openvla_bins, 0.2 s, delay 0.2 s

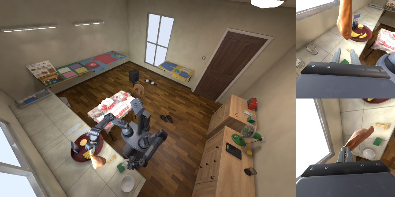R -506 485 882, -28 93 24, 42 -11 90, 2. L -249 655 1006, -91 23 35, 10 -71 70, 30. Base. Camera 1563, 10 -70 -71

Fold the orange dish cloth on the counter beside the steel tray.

128 128 128 128 128 128 0 128 128 128 128 128 128 70 128 128 128
